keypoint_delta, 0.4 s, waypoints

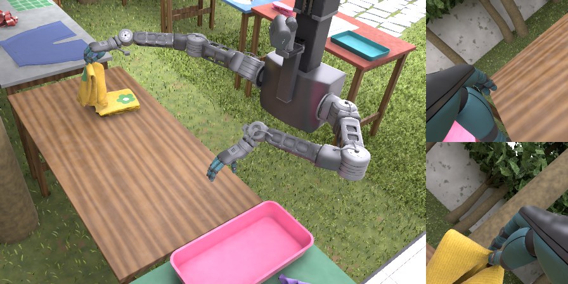R -556 1025 1829, -60 79 -11, -64 -56 -52, 0, tips 16 42 124, 22 55 127, 2 49 125, -13 47 122. L 105 1114 1170, -15 99 -8, 88 17 44, 96, tips 15 10 124, 21 -104 124, 4 -105 125, -13 -105 121. Base. Camera 1335, 4 63 77, 100 -6 0

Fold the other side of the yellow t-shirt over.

R496501508499500498499500497t506541474i496471485m504488493 L500500500t500500500i500500500m500500500r500501500 B500500500
